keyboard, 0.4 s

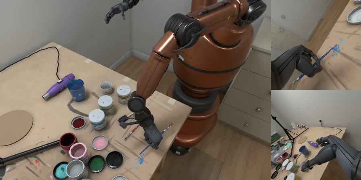R -107 472 944, -13 35 -93, -96 18 20, 81, tips 13 -10 103, 18 89 104, 3 90 105, -11 90 102. L 67 748 370, -1 100 0, -68 0 74, 0, tips 15 -29 90, 16 -41 91, 6 -38 53, -9 -36 47. Camera 784, 0 74 68, 100 0 0

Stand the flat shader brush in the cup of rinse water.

L> a46 r60 w34 k4 e8 j6
